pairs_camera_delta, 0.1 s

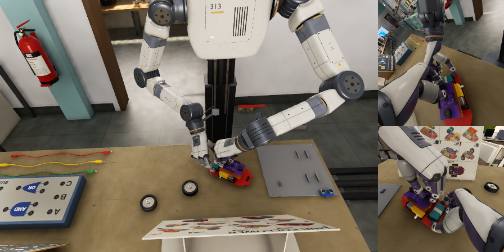R 103 146 912, 56 70 44, -28 67 -69, 34, tips 20 14 124, 16 82 125, 6 44 73, -10 40 65, -22 40 58. L 137 128 865, 8 71 70, 93 20 -30, 5, tips 14 -33 124, 16 -60 126, 6 -45 74, -10 -41 66, -22 -39 60. Base. Camera 771, -7 -71 -70

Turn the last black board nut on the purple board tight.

R: position x=+0 y=+6 z=+8 rotation rx=+0.9 ry=-0.5 rz=+0.4 grip=-2 thumb thumb_x=-5 thumb_y=+1 thumb_z=+0 index index_x=-1 index_y=-3 index_z=+0 middle middle_x=+0 middle_y=+0 middle_z=-1 ring ring_x=+0 ring_y=+0 ring_z=+0 little little_x=+0 little_y=+0 little_z=+0 | L: position x=+0 y=+1 z=+0 rotation rx=+0.1 ry=+0.0 rz=+0.0 grip=-5 thumb thumb_x=-3 thumb_y=-11 thumb_z=-2 index index_x=+4 index_y=+12 index_z=-3 middle middle_x=+0 middle_y=+0 middle_z=+0 ring ring_x=+0 ring_y=+0 ring_z=+0 little little_x=+0 little_y=+0 little_z=+0 | base forward=+0 left=+0 turn_left=+0.0
